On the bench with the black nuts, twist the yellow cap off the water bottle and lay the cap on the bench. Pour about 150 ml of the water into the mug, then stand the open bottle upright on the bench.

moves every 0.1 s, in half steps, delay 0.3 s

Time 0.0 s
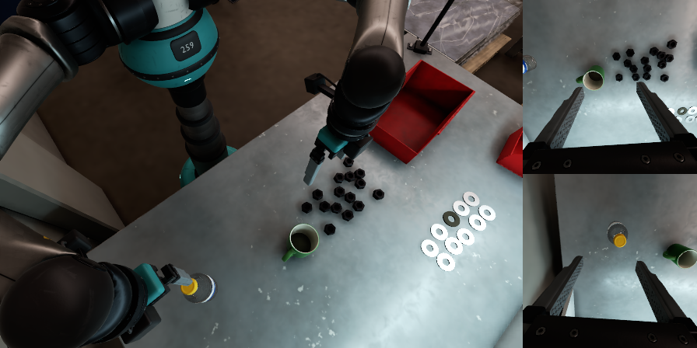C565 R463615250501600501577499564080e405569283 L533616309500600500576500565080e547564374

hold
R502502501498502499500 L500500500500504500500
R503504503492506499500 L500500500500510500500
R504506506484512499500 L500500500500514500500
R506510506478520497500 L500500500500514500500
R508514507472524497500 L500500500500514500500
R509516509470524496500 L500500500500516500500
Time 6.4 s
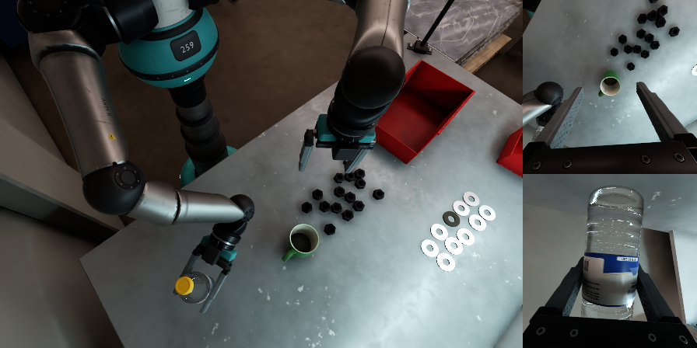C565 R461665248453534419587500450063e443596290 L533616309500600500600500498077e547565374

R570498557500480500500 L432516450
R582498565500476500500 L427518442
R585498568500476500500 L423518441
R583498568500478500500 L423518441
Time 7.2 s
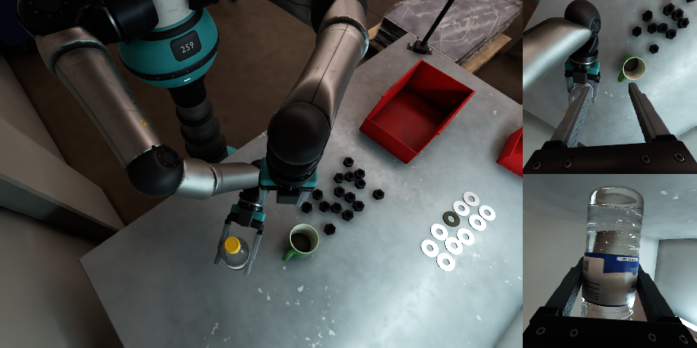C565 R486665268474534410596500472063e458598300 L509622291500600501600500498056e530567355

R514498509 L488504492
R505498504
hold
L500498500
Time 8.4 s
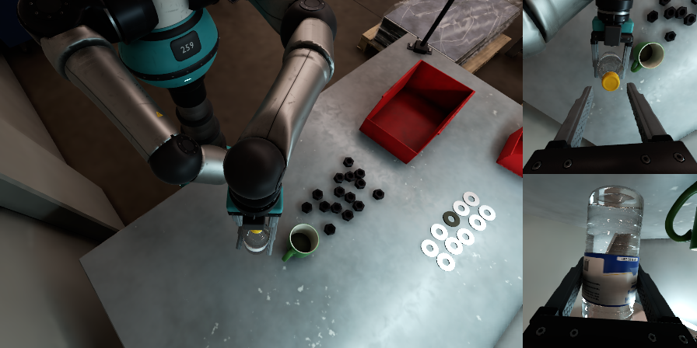C565 R497665276483534407598500482063e464599305 L499626283500600500600500498046e519569348

L500512500
hold
hold
L500500500500500500460
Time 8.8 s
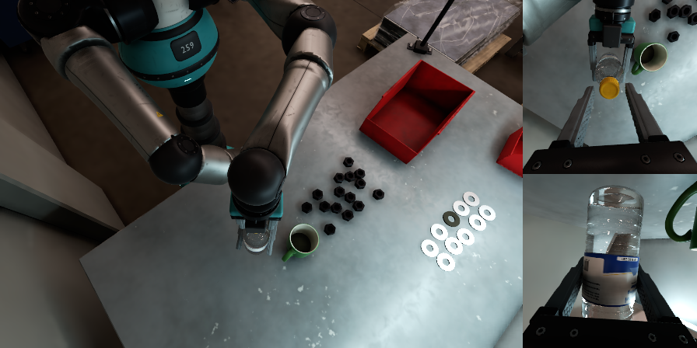C565 R497665276483534407598500482063e464599305 L499632284500600500600500498046e520572348

L500500500500500500460
L499500502500500500460
L499498502500500500466
hold
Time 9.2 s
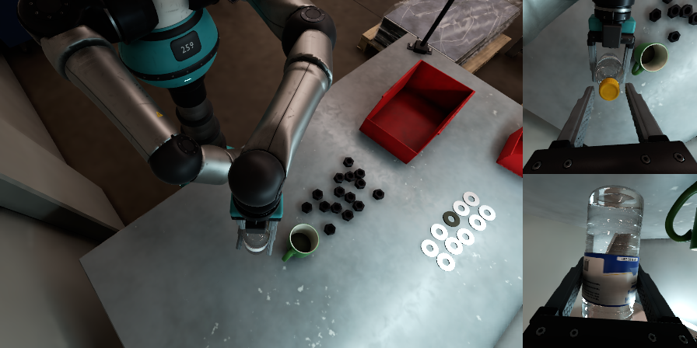C565 R497665276483534407598500482063e464599305 L499633284500600500600500498042e520573348

hold
L500500500500496500500
L500500500500480500500
L500500500500460500500
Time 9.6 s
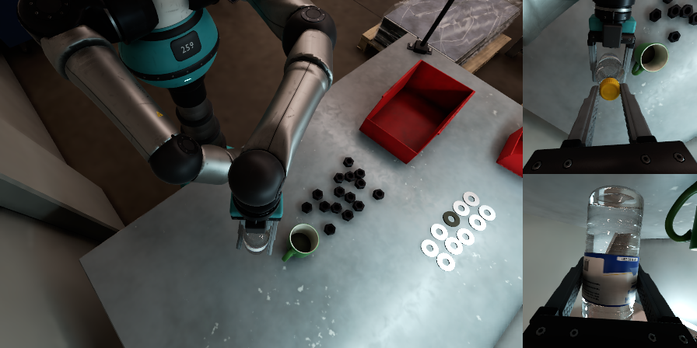C565 R497665276483534407598500482063e464599305 L499633284500600500600500498030e520573348

L500498500500438500500
L500498500500420500500
L500498500500406500500
R499500502503502499500 L500498500500398500500
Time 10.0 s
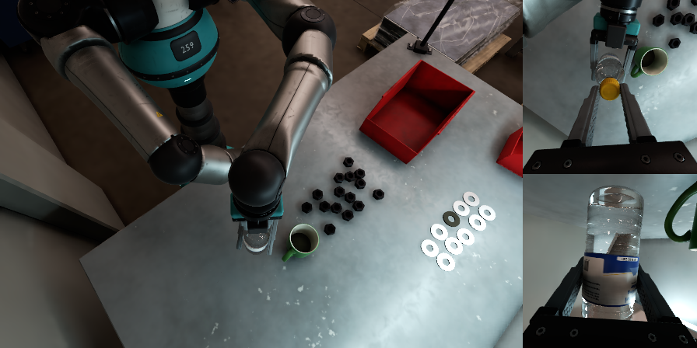C565 R497665276484534407599500483063e464599305 L499633284500600500599500511030e520573348

L500498500500394500500
L500498500498394499500
L500498500498394499500
L500498500498392499500
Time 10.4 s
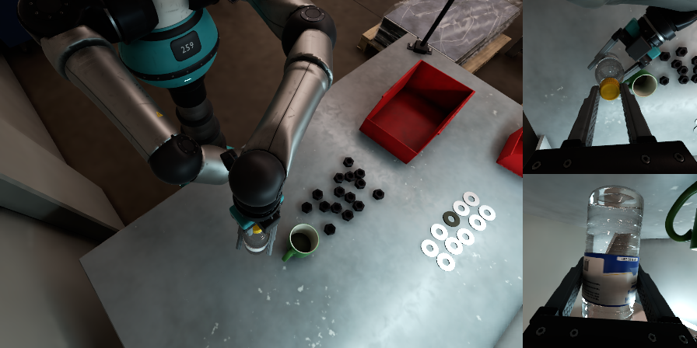C565 R497665276483534407598500482063e464599305 L499633284500600500571500570030e520573348

L498498499498394499500
L500498500498394499500
L501498498498394499500
L501498498501394498500
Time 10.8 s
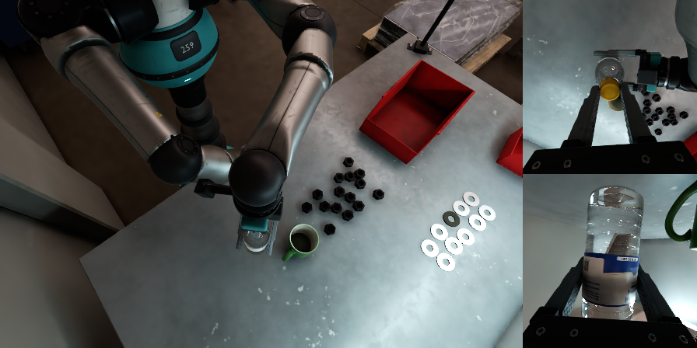C565 R497665276483534408598500482063e464599305 L499633284500600501501499600030e520572348

L501498498501394498500
L500498500499394497500
L502498501499392497500
R499498502 L502498501499392497500
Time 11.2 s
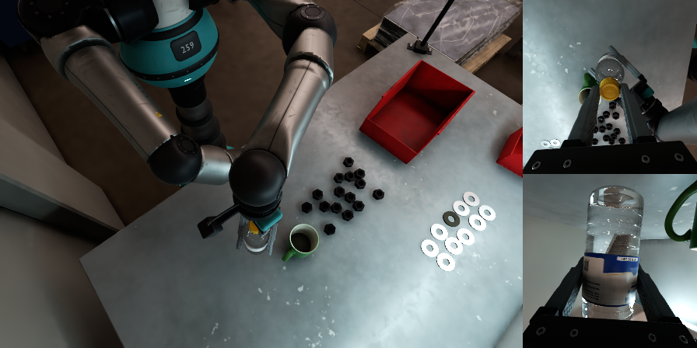C565 R497665276483535408598500482063e463599305 L499633284500600501430499571030e520572348

L501498498499394497500
L501498498499394497500
L503498499499394497500
L502498501499394497500
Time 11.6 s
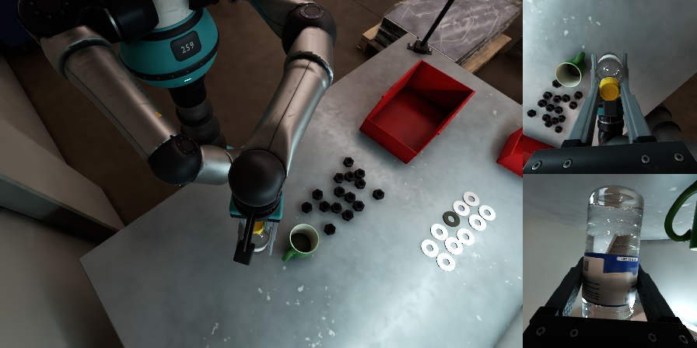C565 R497665276483535408598500482063e463599305 L499632284499600501400499500030e520572348

L502498501499392497500
L502498501501392498500
L503498499501394498500
L503498499501396498500
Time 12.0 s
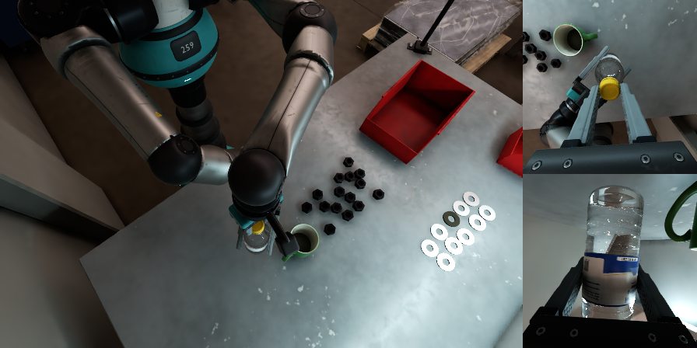C565 R497665276483535408598500482063e464599305 L499632284499600500429500430030e520571348

L502498501501402498500
L502498501501412498500
L500500500500430500500
L500500500500446500500
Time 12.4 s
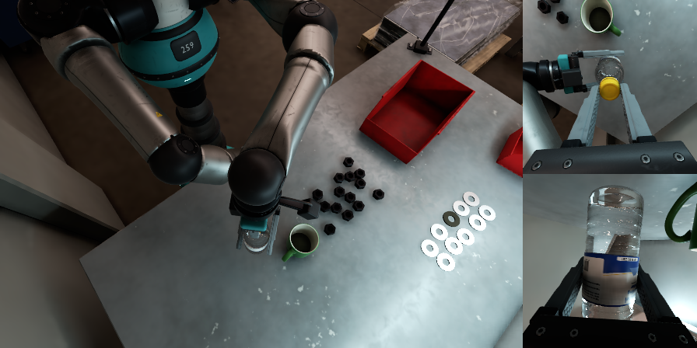C565 R497665276483535408598501482063e464599305 L499632284499600500499500400030e520571348

L501498503500458500500
L501494503501464498500
L502494501501466498500
L500494500500470500500
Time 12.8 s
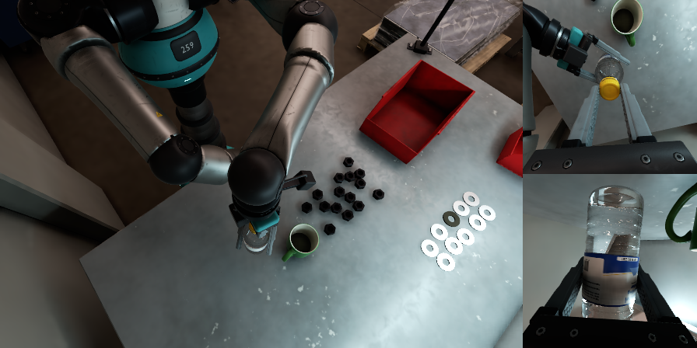C565 R497665276483535408598501482063e464599305 L499632283500600500551500414030e520570348

L500496500500482500500
hold
hold
L499486502500500500500
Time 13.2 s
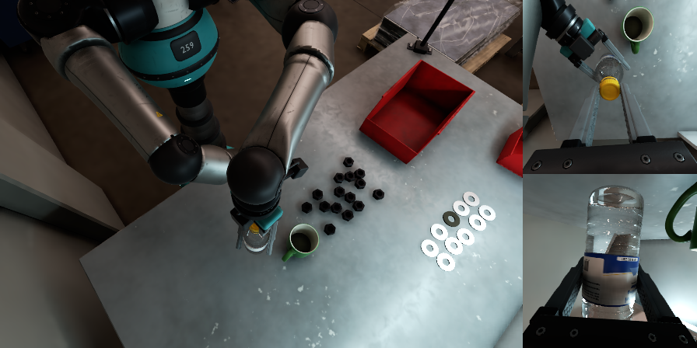C565 R497665276483534408598501482063e464599305 L499631284500600500571500429030e520569348

L502474507
L508474528500504500500e529476520
R501498503500498500500 L513482555500510500500
R501500509500494500500 L523496582500514500500
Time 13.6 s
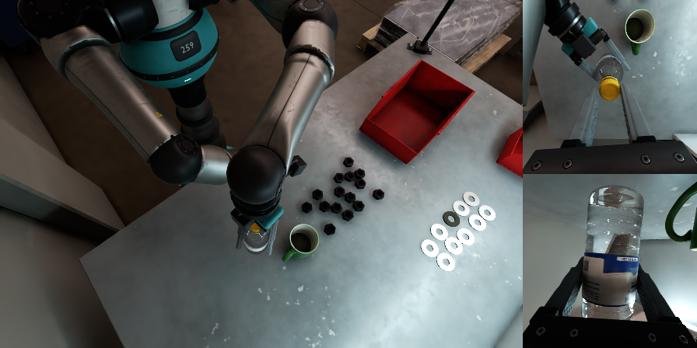C565 R497665276483534408598500482063e464599305 L499630284500600500573500431030e520569348

R503502518500488500500 L529510598502518501500
R504502531500478500500 L529528602502518501500
R506504544500470500500e508492503 L526546599502516501500
R506506552500468500500e516488509 L523560594502514501500
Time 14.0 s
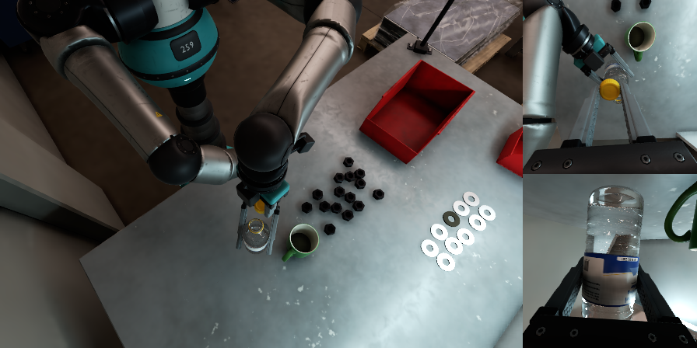C565 R497665277485535407599500484063e463599305 L502626294501600499568499427030e531564356

R506506551500468500500e516488509 L523568588502512501500
R504506537500476500500 L523572583500512500500
R503504524499484502500 L523572582500512500500
L523572582502512501500
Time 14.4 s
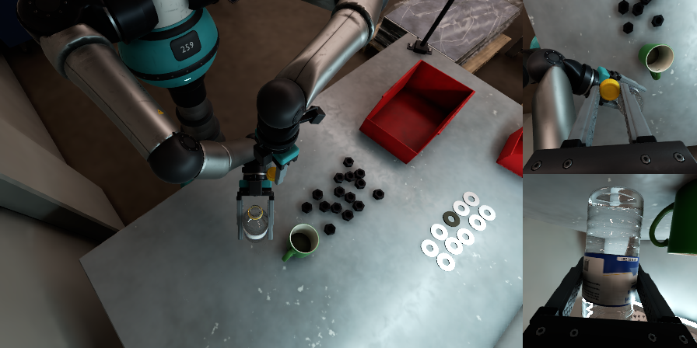C565 R498666286504534406600500504063e465598305 L509635315500600500559500419030e545568371

R501498504 L523572583502512501500
L523572583500512500500
L523572583500512500500e516526573
L523572583500512500500
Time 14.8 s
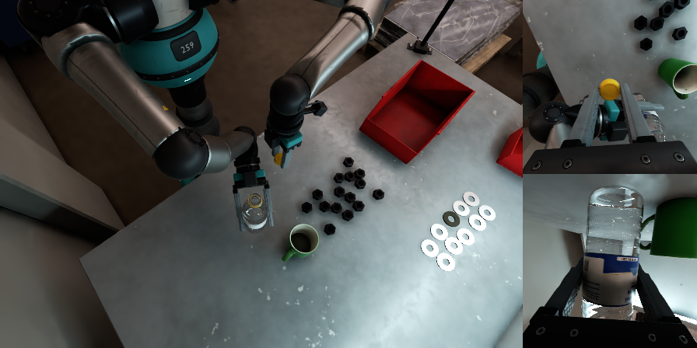C565 R499667291516534407598500517063e466597306 L514650333500600500552500414030e553576386

L523572582500512500500
L522578575500510500500
L518586565500508500500
L515590545501506498500
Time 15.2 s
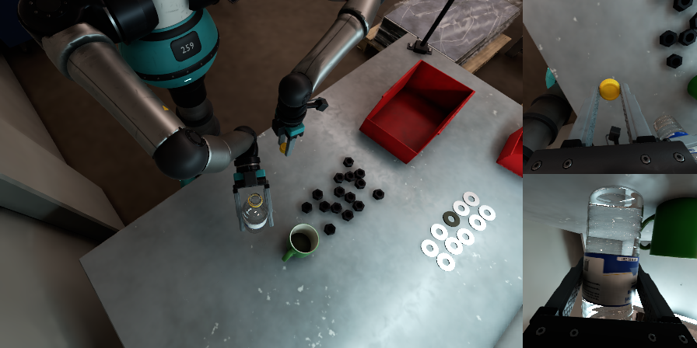C565 R499667291516534407599500517063e466597306 L519666351500600500544500410030e557582402

L508586526501504498500
L503564509
L501540504
L500518500
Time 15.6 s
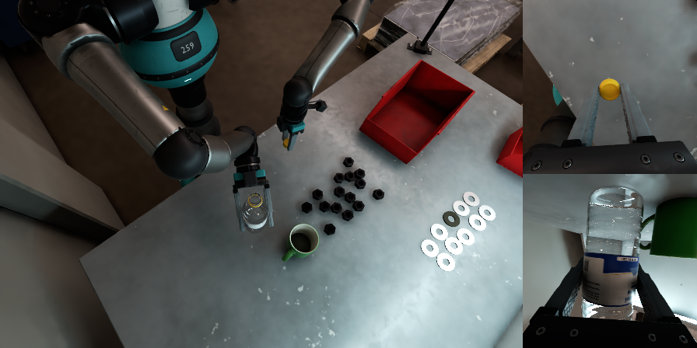C565 R499667291516534407599500517063e466597306 L523684365500600500538500407030e557590413

L500506500
hold
hold
L500502500
